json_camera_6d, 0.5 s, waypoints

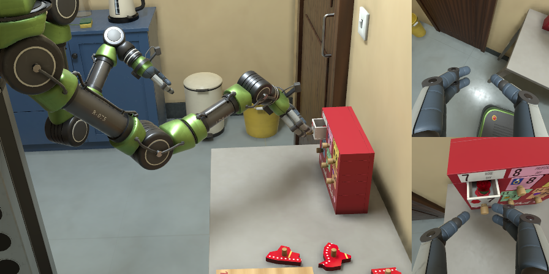R 294 -33 1550, 71 62 33, -2 50 -87, 39, tips 0 -28 145, 12 28 146, -12 29 146. L -132 -171 1766, 65 52 56, 36 45 -82, 36, tips 0 27 146, 12 -26 147, -12 -26 147. Base. Camera 920, -6 -87 -50
{"right": {"position": [0.294, -0.033, 1.550], "rotation": [0.699, -0.611, -0.370, -0.024, 0.498, -0.867], "gripper": 0.039, "thumb": [0.000, -0.028, 0.145], "index": [0.012, 0.028, 0.146], "middle": [-0.012, 0.029, 0.146]}, "left": {"position": [-0.132, -0.171, 1.766], "rotation": [0.675, -0.730, -0.105, 0.355, 0.446, -0.822], "gripper": 0.036, "thumb": [0.000, 0.027, 0.146], "index": [0.012, -0.026, 0.147], "middle": [-0.012, -0.026, 0.147]}, "base": [0.000, 0.000, 0.000]}

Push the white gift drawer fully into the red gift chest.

{"right": {"position": [0.321, -0.034, 1.548], "rotation": [0.703, -0.609, -0.367, -0.023, 0.497, -0.868], "gripper": 0.036, "thumb": [0.000, -0.027, 0.146], "index": [0.012, 0.025, 0.146], "middle": [-0.012, 0.027, 0.146]}, "left": {"position": [-0.132, -0.171, 1.766], "rotation": [0.676, -0.729, -0.105, 0.353, 0.446, -0.823], "gripper": 0.036, "thumb": [0.000, 0.027, 0.145], "index": [0.012, -0.026, 0.146], "middle": [-0.012, -0.026, 0.146]}, "base": [0.000, 0.000, 0.000]}
